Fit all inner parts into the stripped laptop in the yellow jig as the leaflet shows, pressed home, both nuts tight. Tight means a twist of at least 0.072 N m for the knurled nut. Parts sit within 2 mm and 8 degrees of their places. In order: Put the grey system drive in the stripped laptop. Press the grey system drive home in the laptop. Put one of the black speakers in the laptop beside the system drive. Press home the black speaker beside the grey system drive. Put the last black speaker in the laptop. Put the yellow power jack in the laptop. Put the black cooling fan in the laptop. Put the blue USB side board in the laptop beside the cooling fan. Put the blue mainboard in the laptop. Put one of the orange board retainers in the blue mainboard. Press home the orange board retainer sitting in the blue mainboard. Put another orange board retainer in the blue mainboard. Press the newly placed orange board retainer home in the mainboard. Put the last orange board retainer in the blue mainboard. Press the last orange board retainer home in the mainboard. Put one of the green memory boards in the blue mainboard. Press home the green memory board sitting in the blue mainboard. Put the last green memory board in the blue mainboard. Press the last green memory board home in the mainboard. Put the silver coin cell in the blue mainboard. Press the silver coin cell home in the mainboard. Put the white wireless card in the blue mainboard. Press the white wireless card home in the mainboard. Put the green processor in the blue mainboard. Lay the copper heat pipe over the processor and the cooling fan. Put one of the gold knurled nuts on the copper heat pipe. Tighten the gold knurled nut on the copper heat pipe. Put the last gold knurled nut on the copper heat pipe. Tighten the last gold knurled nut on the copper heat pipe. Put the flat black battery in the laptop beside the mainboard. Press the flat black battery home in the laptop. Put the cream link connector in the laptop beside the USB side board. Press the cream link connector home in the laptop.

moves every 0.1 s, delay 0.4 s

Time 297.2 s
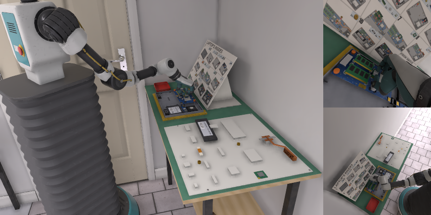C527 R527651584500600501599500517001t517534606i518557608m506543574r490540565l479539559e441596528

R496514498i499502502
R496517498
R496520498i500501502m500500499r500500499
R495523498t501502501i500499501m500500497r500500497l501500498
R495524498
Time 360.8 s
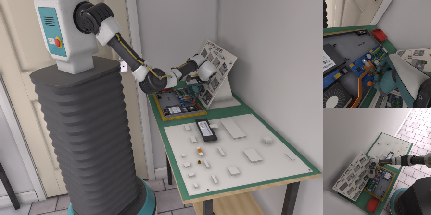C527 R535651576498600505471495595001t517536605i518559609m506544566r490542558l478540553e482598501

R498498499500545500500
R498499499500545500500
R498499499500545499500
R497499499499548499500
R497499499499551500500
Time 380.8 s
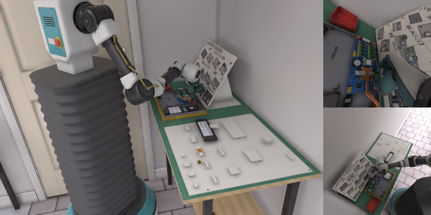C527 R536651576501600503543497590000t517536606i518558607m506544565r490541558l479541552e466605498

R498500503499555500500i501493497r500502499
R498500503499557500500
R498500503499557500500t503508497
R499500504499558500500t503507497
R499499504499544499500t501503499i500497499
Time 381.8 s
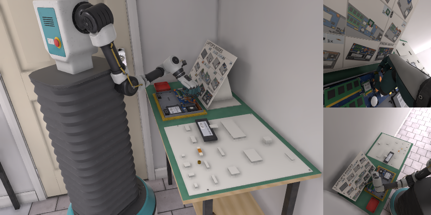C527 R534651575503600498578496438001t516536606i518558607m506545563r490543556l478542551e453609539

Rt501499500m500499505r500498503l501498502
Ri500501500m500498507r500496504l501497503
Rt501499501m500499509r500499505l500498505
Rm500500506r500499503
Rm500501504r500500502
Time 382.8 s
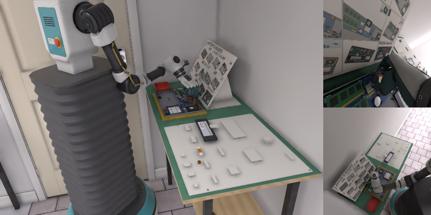C527 R535651576503600498582496443006t517532606i518562607m506544573r490540562l478539557e452609538

R500497501501445499500r500500502
R501498502501448499500
R500499502501451500500
R500498501500452500500
R499498501500453500500
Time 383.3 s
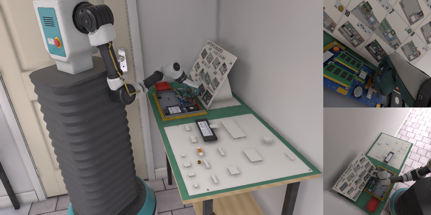C527 R535651576503600501592497538007t517531606i518562607m507544574r490540565l479539559e452611512

R499498501501453500500
R500498502501454501500
R500498502500453501500
R500498502500452501500
R500497502500449501500
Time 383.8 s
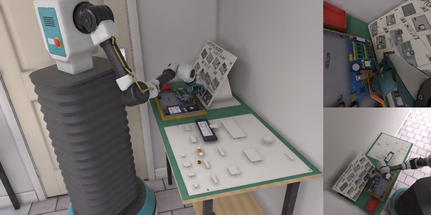C527 R535652576502600503530497595007t517531606i518562607m507544574r490540566l479539559e470603497

R499497502500445501500t500504500i500496500
R498497502500445501500t501502499i500498499
R497497502500446501500t500503500i500497500
R497496501500463501500t500501499i500498499
Rt501504498i501495498m500500497r500500498l500500498
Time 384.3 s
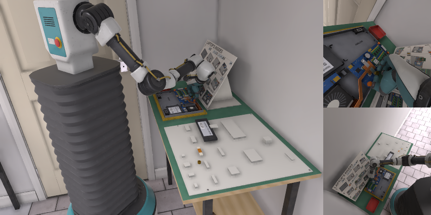C527 R536652576499600502443497582006t517532606i518562607m507544574r490540566l479539559e487596514

R499498498499514500500t501508496i502492496r500500497l501500497
R499499498499540500500m500500497
R499499497500552500500i501493497m500500497r500500497l501501497
R498499497500555500500t501507497m500500497r500500497
R498499498500554500500m500500497l500500498
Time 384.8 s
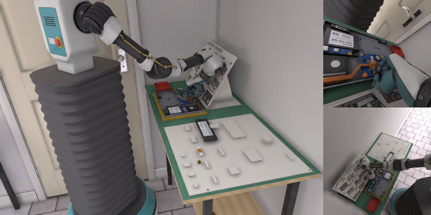C527 R535651577497600502413497550001t518535605i519558606m507544572r490540564l479539558e491591530

R497499499501551500500m500500497r500500497l500500498
R497499500501550500500m500500497l500500498
R497499500501548500500
R497499501501547500500m500500497r500501498l500501498
R497499501501547500500
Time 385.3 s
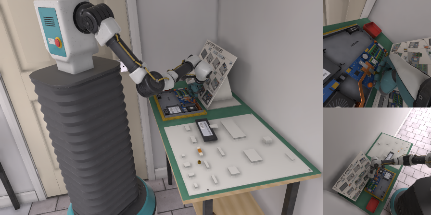C527 R536651576500600503491497600000t517536605i519558607m507544568r490540560l479540554e480599500

R497499501501547500500m500501498
R497499502500548500500t503507497i501493497r499501499l500501499
R498500502500550500500m500501499
R498500502500553500500r499501499
R498500503499555500500i501494497r500501499
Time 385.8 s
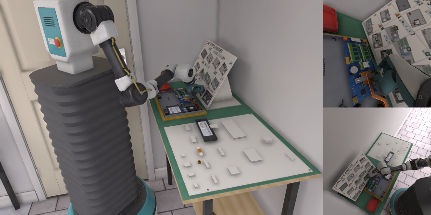C527 R536651575502600503569496572000t516536606i519558607m507544564r491541557l478541552e460608502

R498500503499557500500t502506497r500502499
R499500504499558500500t502506498i501495498
R499500504499554499500t502504498i501496498r500501500
R499499503499536499500t501502500i500499500r500499500
R500499503t501499500i500501500
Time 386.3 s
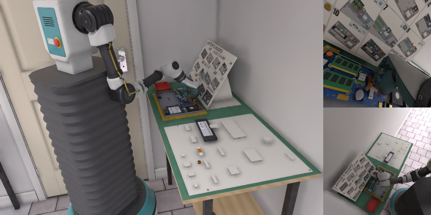C527 R535651575503600500599497484001t517536606i518558607m507545563r490542556l478542551e449612526

R500499502500503500500t500496501i499503500
hold
Rt500497500i500502500
Ri500502500m500499505r500498503l500499501
Rt501500500m500498507r500498506l501498505
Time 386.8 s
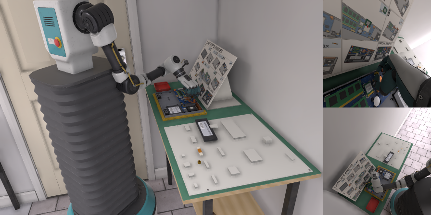C527 R535651576503600498577496437003t517534606i518559607m507545563r490542556l478542551e453608539

Rm500498508r500500505l500499504
Rm500500506r500500503l500499503
Rm500501504r500500502l500500502
Rt500499500m500501503r500500502
Rr500500502
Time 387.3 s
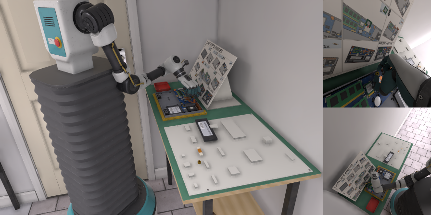C527 R535651576503600498577496437006t517532606i518562607m507543569r490540561l478540555e453608540

Rr500500502l500500502
Rr500500502
Rr500500502
Rl501500501
Rl501500501
hold
Rl500499501
hold
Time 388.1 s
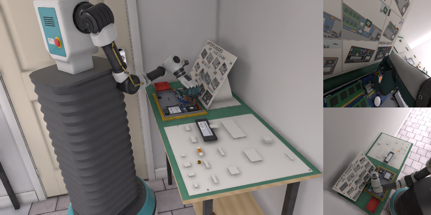C527 R535651576503600498577496437007t517531606i518563608m507544574r490541566l479539559e453608540

hold
R500499500500477500500
R500499500500453500500
R499499499500443500500
R500497499500443499500
R500497500501445499500
R500498501501445500500
R500498502501447500500
R500498502501450500500
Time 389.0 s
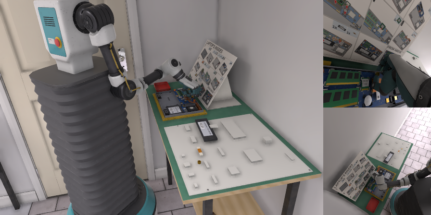C527 R535652576503600500600497495007t517531606i518563608m507544574r490541566l478539560e449612522

R499498502501452500500
R499498501501452500500
R500498501501452500500
R500497502500452500500
R499498502500452500500
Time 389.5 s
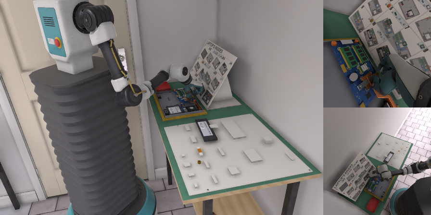C527 R535651576502600502562497578007t517531606i518563608m507544574r490541566l478539560e464606500

R499498502501450501500
R500498502500448501500
R499496502501460500500
R498496502501480501500t500501500i500499500
Rt500505500i500495500
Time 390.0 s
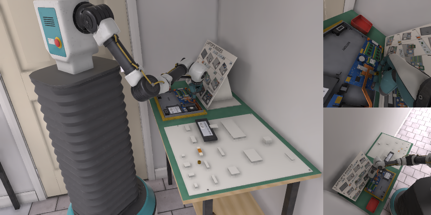C527 R535652576500600503479497598007t517531606i518563608m507544574r490541566l478539560e483598505

hold
Ri500495500
Rt500498500i500499500
Rt501504497i501494497m500500499r500500499l501501499
Rt501510494i502489493m500500497r500500497l501500497
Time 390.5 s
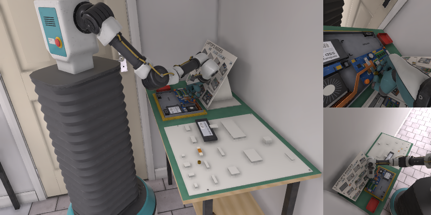C527 R535651577498600503438496579004t517533606i518560608m507544574r490541566l478539560e488595516

Rt502514492i503486491
Ri503487492m500500497r500500497l501500497
Rt502514493i503486492m500500497r500500497l501501497
Rm500500497
Rt502514492m500500497r500500497l500500498
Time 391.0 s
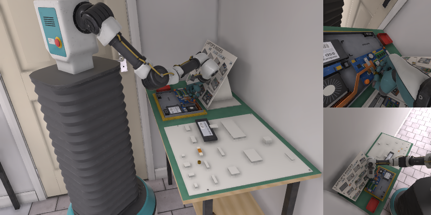C527 R535651577498600503438496579001t517535606i518558607m507544572r490541564l479539558e488595516

Ri503485491m500500497r500500497l500500498
hold
Rm500500497r500501498l500501498
R498499499500510499500
R498499499500526499500
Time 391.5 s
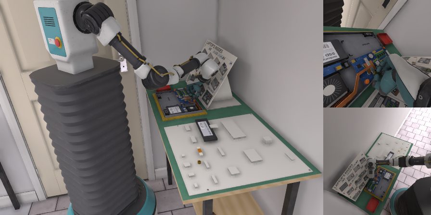C527 R535651577498600503438496579000t517535606i518558608m507544568r490540560l479540554e488595516

R499499499500537500500m500501498r499501499l500501499
R499499499500540500500
R498499499500540500500
R498499500500540500500r500501499
R498499500501541500500
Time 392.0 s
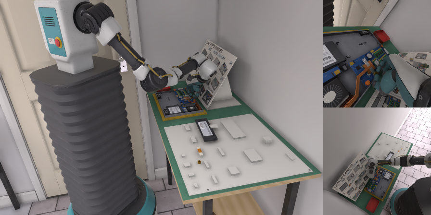C527 R536651577499600503459497591000t516535606i519557608m507544564r490541557l479541552e484597506

R498499500501541500500
R498499500500540500500
R498499501500541500500
R498499501500536499500
R498499501500530499500
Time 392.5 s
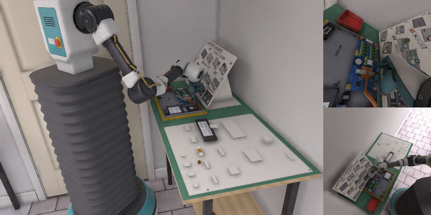C527 R536651576501600504532496595001t515535606i519557608m507545563r490543556l478541551e469603497

R498499502500526500500
R498499502500524500500t506515492i502486491
R498499502500524500500
R498499502500524500500
R498499502500518500500
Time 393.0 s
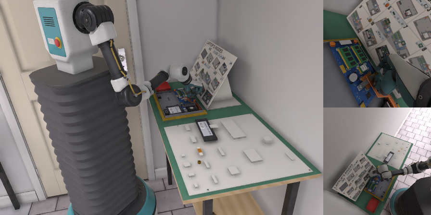C527 R536651576503600503582496557001t515535606i519557608m507545563r490543556l478541551e455610507

hold
hold
R499499500
hold
R499499501
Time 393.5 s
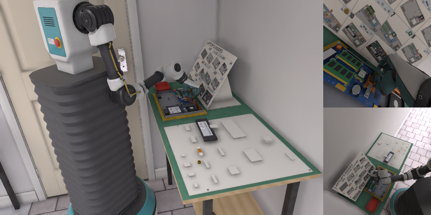C527 R535651575503600502597496523001t515535606i519557608m507545563r490543556l478541551e450612516

hold
hold
R499499500
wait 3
Rt504510495i501491495
Rt501502499i500498499
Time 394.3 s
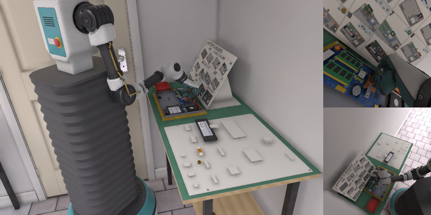C527 R535651575503600502597496523001t516535606i519557608m507545563r490543556l478541551e450612515

Rt500498500i500501500
Rt500496500i500504500
Rt500495501i500504500
Rt500497500
R500498501t501500500i499503500m500499503r500499502l500499501
Ri499502500m500499507r500497503l500499503
Rt501500500i499501500m500498507r500498506l501497504
Rt501500500m499499507r500499504l501499505
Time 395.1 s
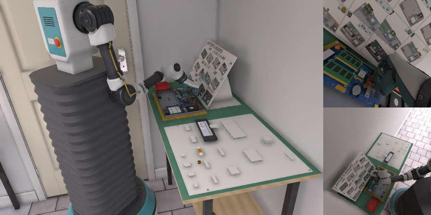C527 R535651575503600502597496523007t516531606i519561608m507545563r490543556l478541551e450612515

Rm499500505r500500503
Rr500500502l500500503
Rr500500502
Rr500500502l500500502
Rm500500501r500500502
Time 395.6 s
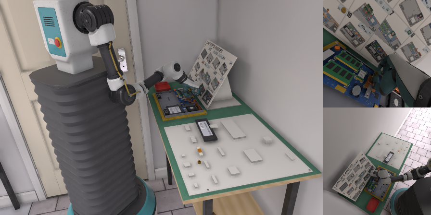C527 R535651575503600502597496523006t517532606i518563608m506543573r490540562l479539557e450612515

Rr500500502
Rl500500501
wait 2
R499499501
hold
R499499501499501500500l501500500
hold
R500498501500500500500
hold
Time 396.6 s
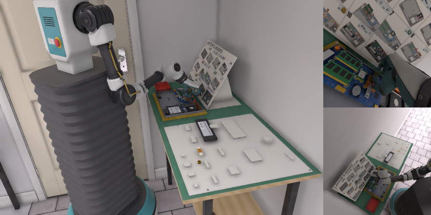C527 R535651575503600502597496523006t517532606i518563608m506543574r490540566l478539560e450612516

hold
hold
R499499501
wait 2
R499499502500480499500
R498500503500459499500
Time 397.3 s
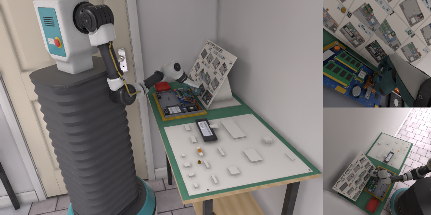C527 R535651575503600501597497523006t517532606i518563608m506543574r490540566l479539560e450612516

R499499501500452500500
R500498500500453500500
R500498501500453500500
R499499502500453500500
R499498502500453500500
R499497502500453500500
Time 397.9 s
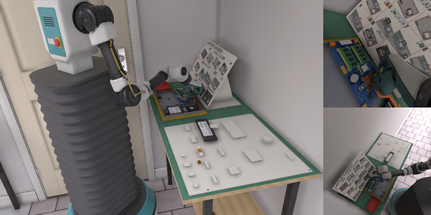C527 R535651576503600502565496576006t517532606i518563608m506543574r490540566l479539560e461608502

R499497502501463501500
R499497501501480501500
Rt500505500i500495500
hold
Ri500495500
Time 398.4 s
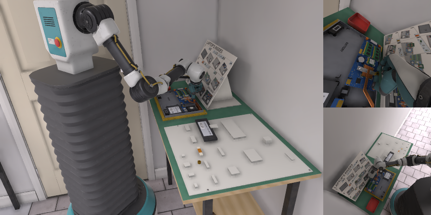C527 R535652577501600503490497599006t517532606i518563608m506543574r490540566l479539560e479599500

Rt501498500i501494500
Ri500499499
Rt501504497i501494496m500501499r500500499l500500499
Rt501512494i502490493m500500497r500500497l500500497
Rt502515492i503486491
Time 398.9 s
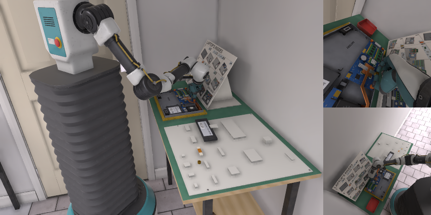C527 R535651576500600504485496599001t517534607i518558609m506543574r490540566l479539560e480599501

Ri503487492m500500497r500500497
Rt502515492i503485491m500500497r500500497l501501498
Rm500500497l501501498
Rm500500497r500500497l501501498
Rm500500497r500500497l500500498
